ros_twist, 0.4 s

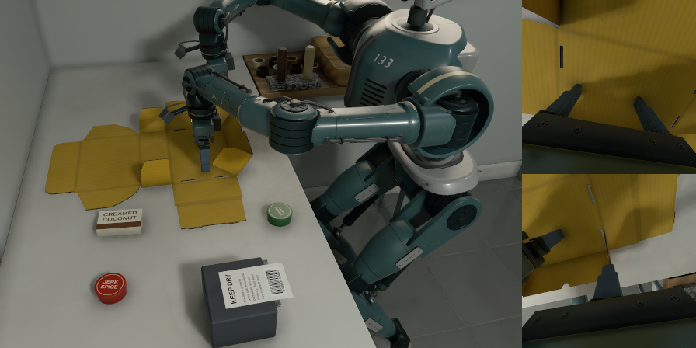R 432 -196 96, -11 1 -99, -2 -100 0, 0. L 500 -50 15, 1 0 -100, -2 -100 0, 94. Base. Camera 585 904 718, -19 -76 -62, -98 22 3

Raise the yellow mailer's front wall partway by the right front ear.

right_twist: {linear: {x: 0.065, y: -0.003, z: -0.020}, angular: {x: 0.00, y: 0.03, z: 0.01}}
right_gripper: {position: 0.000}
left_twist: {linear: {x: 0.000, y: 0.000, z: 0.000}, angular: {x: 0.00, y: 0.00, z: 0.00}}
left_gripper: {position: 0.095}
cmd_vel: {linear: {x: 0.000, y: 0.000}, angular: {z: 0.000}}
